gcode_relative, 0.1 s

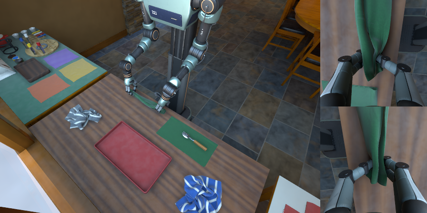R 341 -141 798, 9 22 -97, 100 -1 9, 1, tips 0 -8 143, 12 10 145, -12 10 145. L 341 132 802, 9 -25 -96, -100 1 -9, 7, tips 0 12 144, 12 -9 144, -12 -15 145. Base. Camera 897 564 1724, -49 -38 -78, -61 79 0

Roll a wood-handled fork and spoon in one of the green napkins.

T1 G91 G1 X0.8 Y-0.1 Z3.7 A0.0 B-0.6 C0.0 S0.0
T1 M100 (thumb) 0.0 -1.0 0.6
T2 G91 G1 X0.7 Y0.6 Z3.2 A0.0 B-0.8 C0.0 S0.0
